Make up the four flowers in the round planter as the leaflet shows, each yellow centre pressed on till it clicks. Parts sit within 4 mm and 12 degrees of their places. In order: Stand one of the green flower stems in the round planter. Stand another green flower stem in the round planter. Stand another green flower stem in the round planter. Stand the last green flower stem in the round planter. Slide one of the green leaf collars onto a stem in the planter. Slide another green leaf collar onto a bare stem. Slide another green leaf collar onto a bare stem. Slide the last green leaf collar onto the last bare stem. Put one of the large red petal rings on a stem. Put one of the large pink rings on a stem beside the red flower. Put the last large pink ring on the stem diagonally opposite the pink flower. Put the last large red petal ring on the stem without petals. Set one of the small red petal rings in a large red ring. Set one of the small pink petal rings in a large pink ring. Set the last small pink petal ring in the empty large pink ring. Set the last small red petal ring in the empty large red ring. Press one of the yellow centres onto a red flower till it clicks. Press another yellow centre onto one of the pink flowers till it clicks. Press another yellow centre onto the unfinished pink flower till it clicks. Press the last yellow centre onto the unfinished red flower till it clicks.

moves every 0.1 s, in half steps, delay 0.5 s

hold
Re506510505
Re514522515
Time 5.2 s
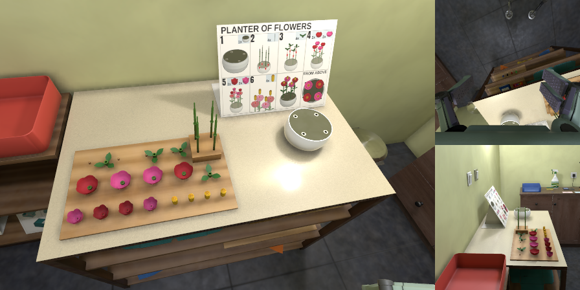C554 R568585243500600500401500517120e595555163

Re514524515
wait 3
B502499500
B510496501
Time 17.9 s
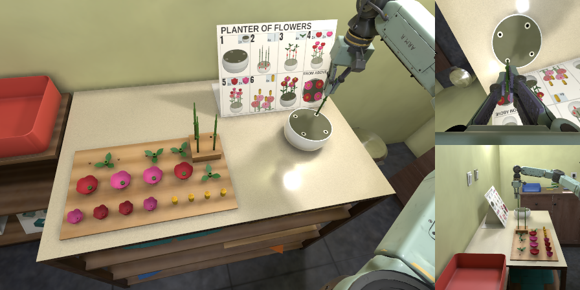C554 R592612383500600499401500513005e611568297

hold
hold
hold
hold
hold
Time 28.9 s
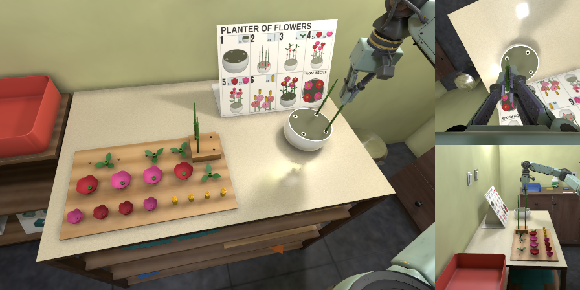C554 R595603364500600499401500513005e622567283

hold
R500498500
hold
hold
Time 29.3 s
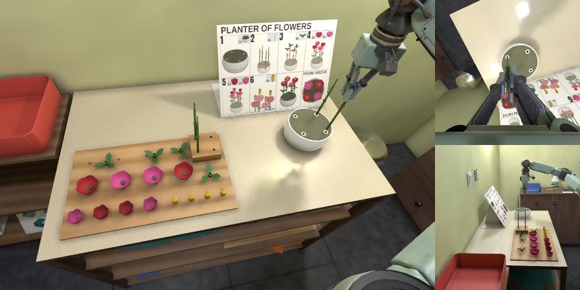C554 R595600365500600500401500513005e621566283

hold
R501506494
R500510490
R501512492
R500512497
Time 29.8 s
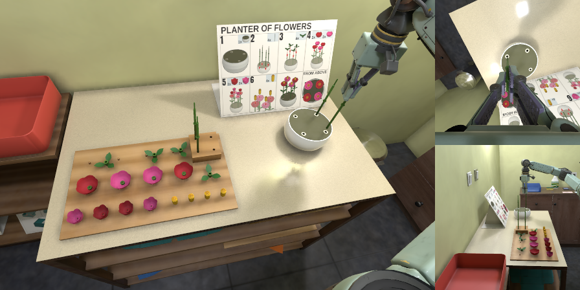C554 R595600365500600500401500513005e621566283

R500514500
R500514500
hold
R500504500
hold
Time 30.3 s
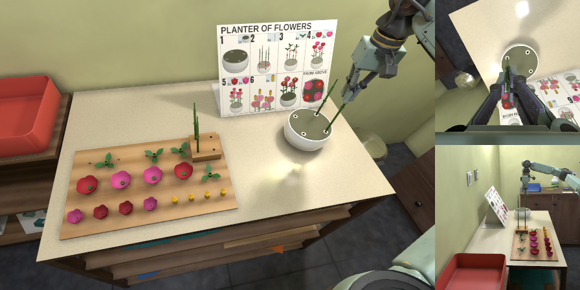C554 R595601364500600500401500513005e622567282

hold
R500514500
R500526500
R501536502
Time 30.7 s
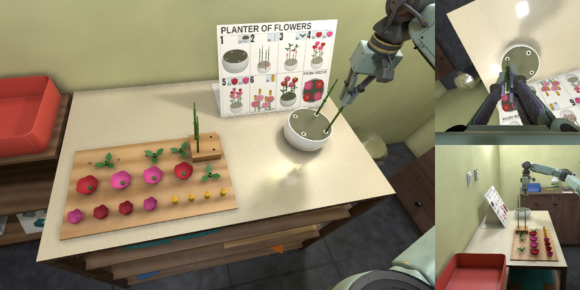C554 R595604364500600500401500513005e623568281

R501536502
R500528500
R500518500
hold
hold
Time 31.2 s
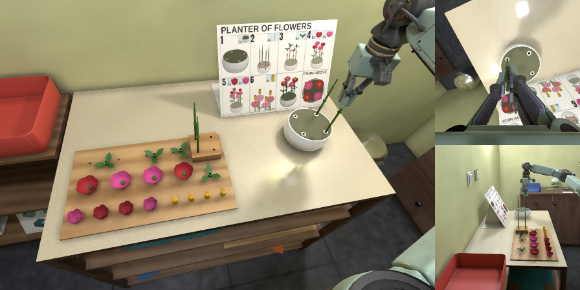C554 R595607364500600500401500513005e623569281

hold
R500500500500500500516
hold
hold
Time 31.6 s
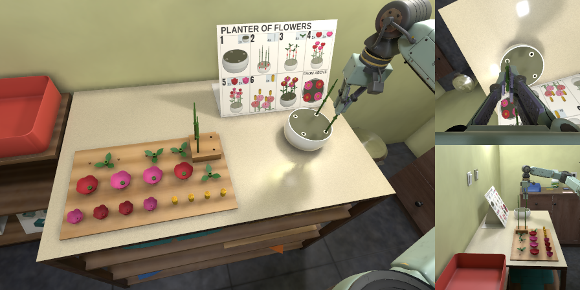C554 R595613364500600500401500513005e624572281

hold
hold
hold
R500498500
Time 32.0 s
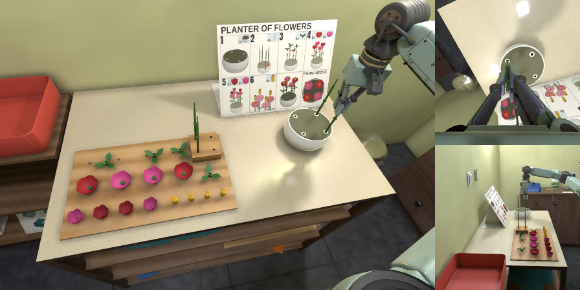C554 R595613364500600500401500513007e625573281

R500488500
R500472500
R499450498
R499432498
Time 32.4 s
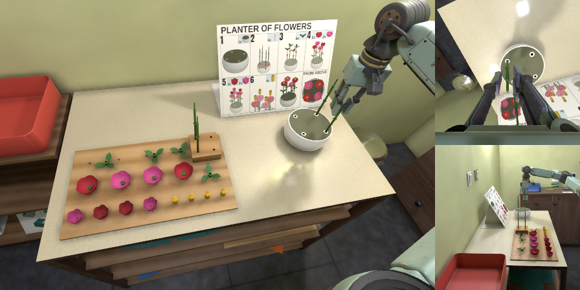C554 R595613364500600500401500513022e625573281

R497432500
R493444500
R472460499
R446470498
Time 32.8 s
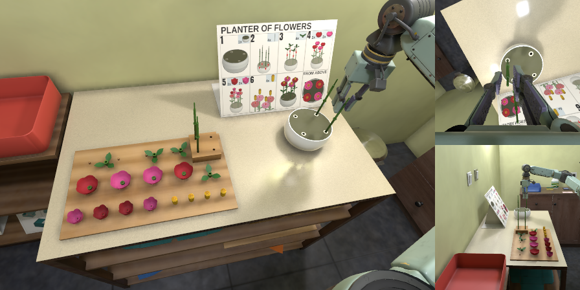C554 R595609364500600500401500513022e624571281

R416480495
R400488492
R388496491
R387498492
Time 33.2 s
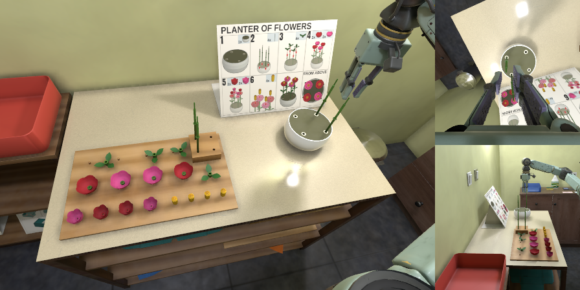C554 R594596364500600500401500513022e621565282

R387500492
R388502493e459484538
R388504493e454482539
R388502493
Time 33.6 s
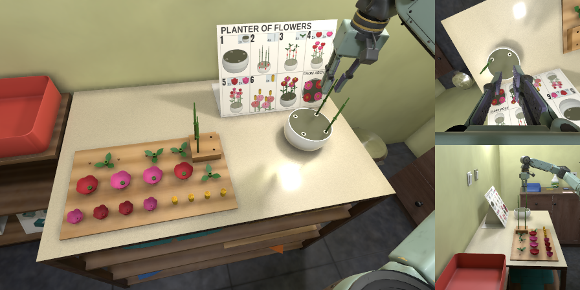C554 R576592362500600500401500513022e617561286

R387502492
R387502492
R385502493
R388502493
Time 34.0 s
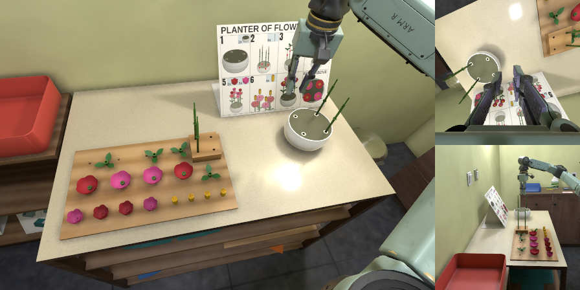C554 R552592360500600500401500513022e609558294

R387504492
R388506493
R392510495
R402514498
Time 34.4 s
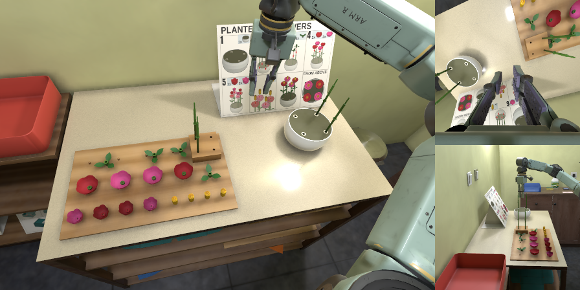C554 R528593359500600500401500513022e598555303

R425520503
R450524507
R477524509
R494522509
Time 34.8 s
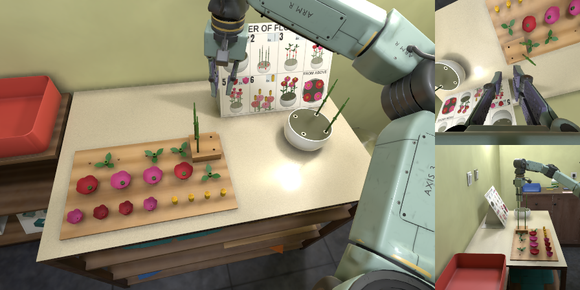C554 R505594357500600500401500513022e582554311

hold
R501504502
hold
hold
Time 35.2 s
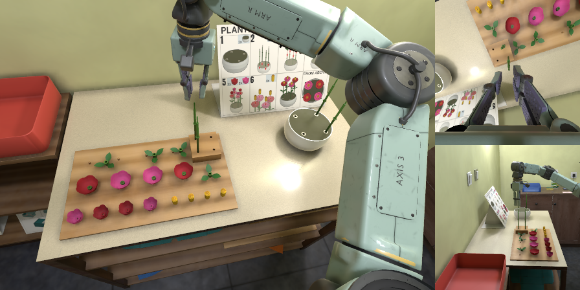C554 R491598358500600500401500513022e570555317

R500510500
R500522500
R500542500e507510502
R500554500
R502560499
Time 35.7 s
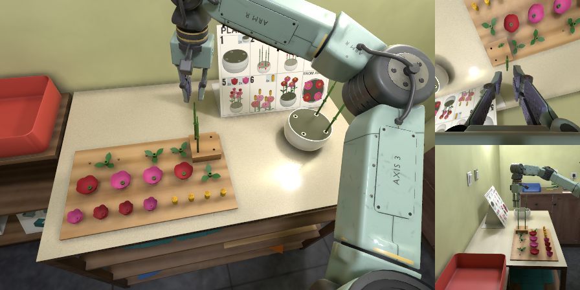C554 R490601359500600500401500513022e569557317

R500556500
R500544500
R499526498
R500512500
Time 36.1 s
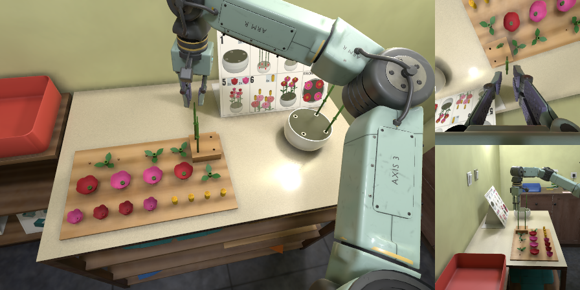C554 R490607359500600500401500513022e570558318

hold
R500500500
hold
R500500500500500500478
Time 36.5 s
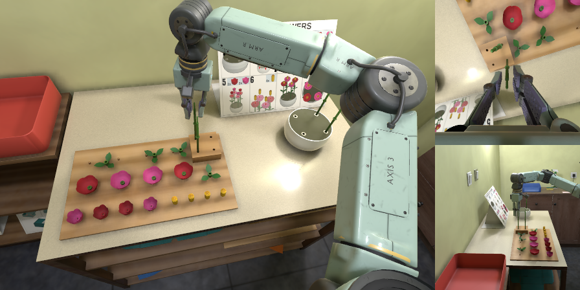C554 R490617359500600500401500513022e572563319

hold
hold
hold
hold
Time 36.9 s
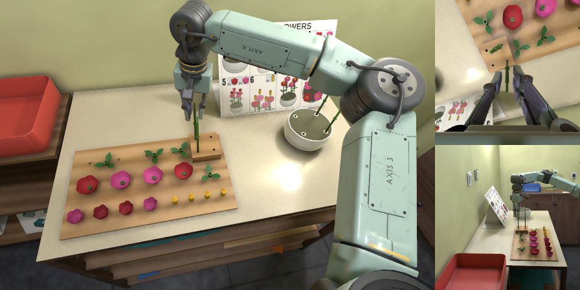C554 R490618358500600500401500513022e572563319

hold
R500498500
R500486500
R500472500
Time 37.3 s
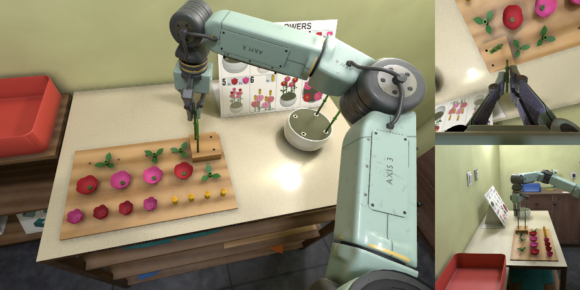C554 R490618359500600500401500513006e572563319

R500454500
R503444500
R515446504
R536458508
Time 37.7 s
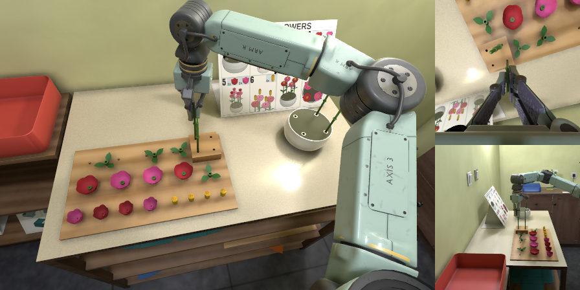C554 R490618359500600500401500513005e572563319

R565470517
R591478525
R606482528
R610488528
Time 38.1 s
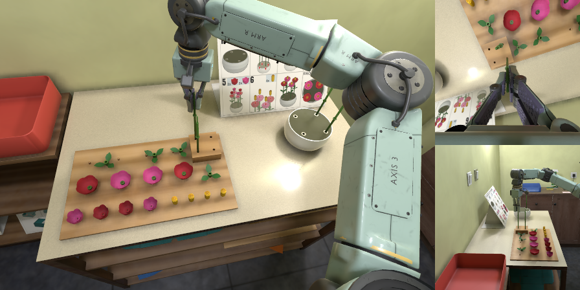C554 R491608359500600500401500513005e571560318

R611492529
R613494531
R611494529
R611494529
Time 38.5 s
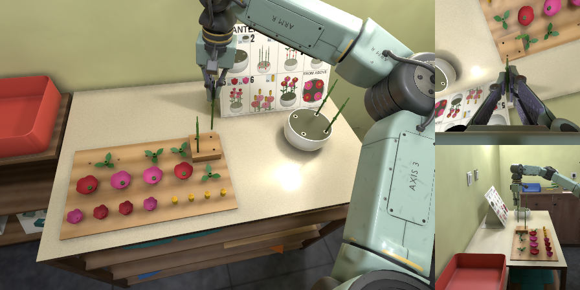C554 R506602363499600500401499513005e579557315

R611494529
R611494529
R610496528
R609498529
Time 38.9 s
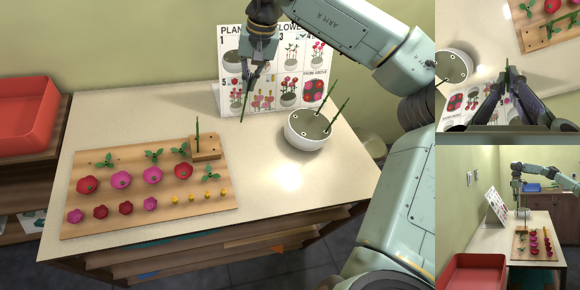C554 R529600369499600500401499513005e592559309

R593502525
R576504518
R551506512
R530508507
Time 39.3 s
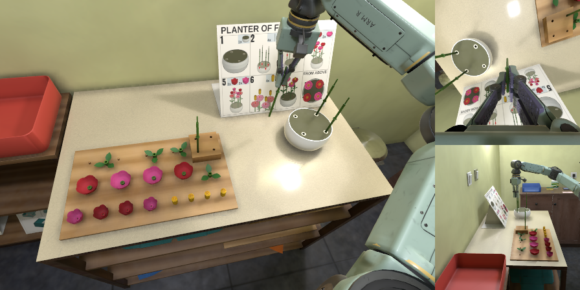C554 R553598375499600500401499513005e601561303

R512506503
R504502502
hold
hold
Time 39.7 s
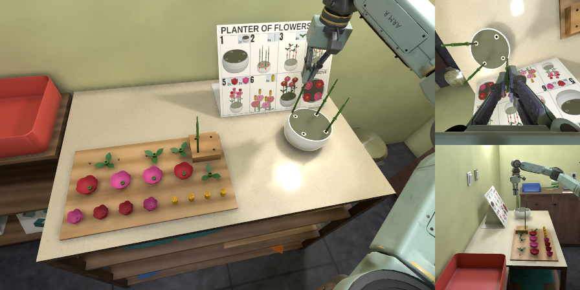C554 R571599380499600500401499513005e605562300

hold
hold
hold
R498504494
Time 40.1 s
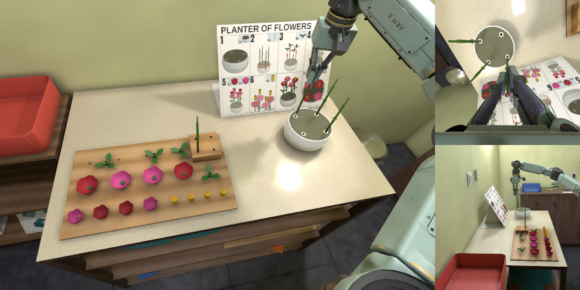C554 R574600381500600500401500513005e606563300

R497508490
R498512491e508498491
R499514496
R500514500
R500514500
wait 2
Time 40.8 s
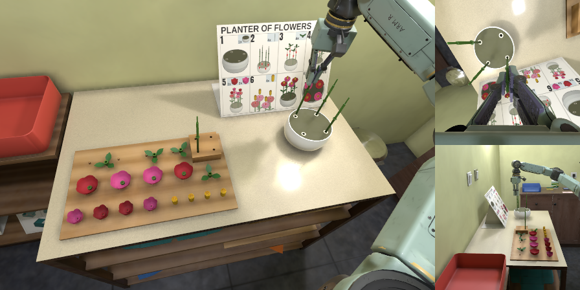C554 R573601380500600500401500513005e607563299

R500500500
hold
R500502500
R500514500
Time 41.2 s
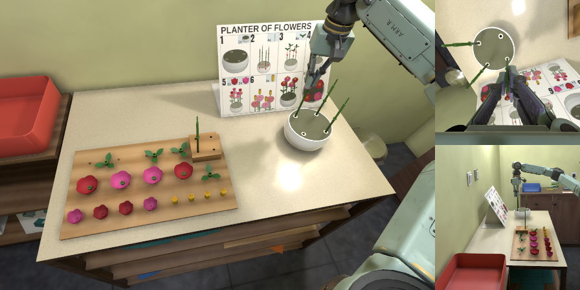C554 R573604380500600500401500513005e608564299

R500528500
R500538500
R500536503
R498528501
R500518500
hold
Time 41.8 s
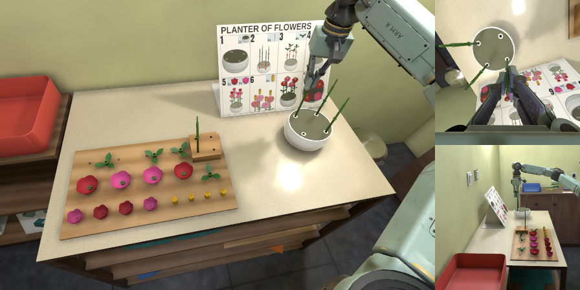C554 R573605379500600500401500513005e608564299

R500502500
hold
hold
R500500500500500500516
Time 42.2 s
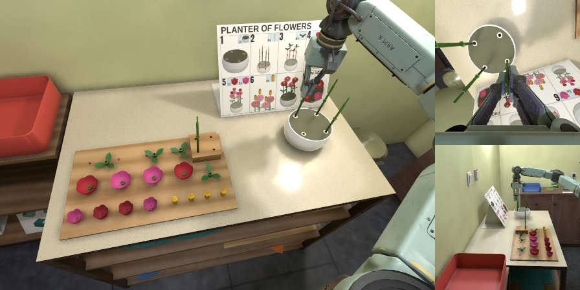C554 R573612380500600500401500513005e610568299

hold
hold
hold
hold
hold
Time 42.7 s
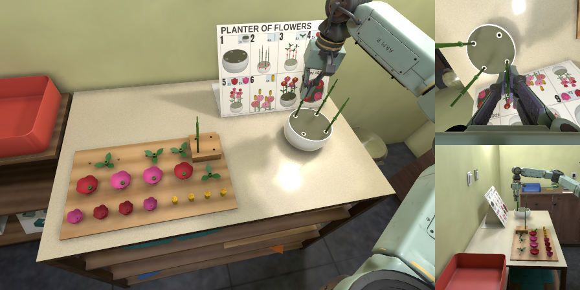C554 R573613380500600500401500513005e610568299

R500494500
R500480500
R500456500
R500430500
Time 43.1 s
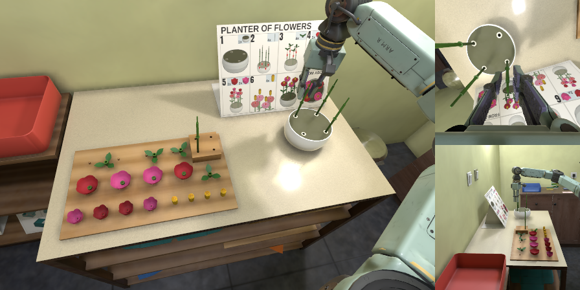C554 R573613380500600500401500513022e610568299

R496412498
R489408496
R468422487
R439440475
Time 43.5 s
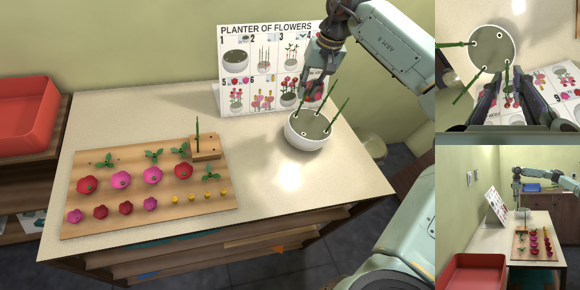C554 R573611380500600500401500513022e609568298

R415460463
R401480457
R395498453
R395508453
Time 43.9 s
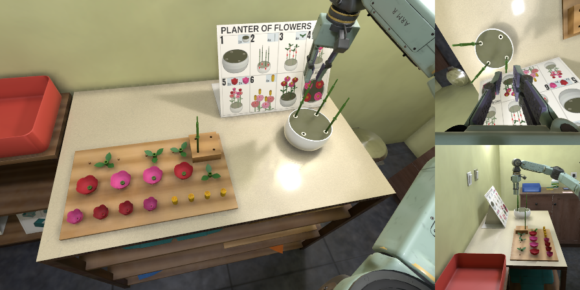C554 R572595379500600500401500513022e605560299

R394512454
R397514455e471488514
R394516454
R393516453
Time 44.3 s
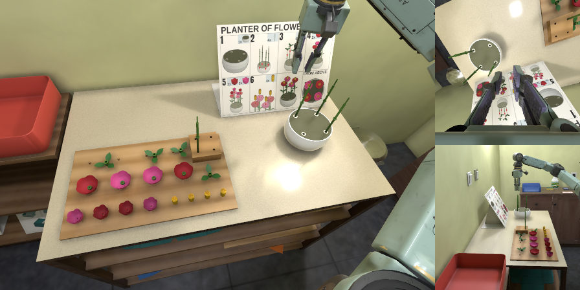C554 R556586372500600500401500513022e601554299

R395516456
R397518455e454516539
R398520456e449522543
R401524461
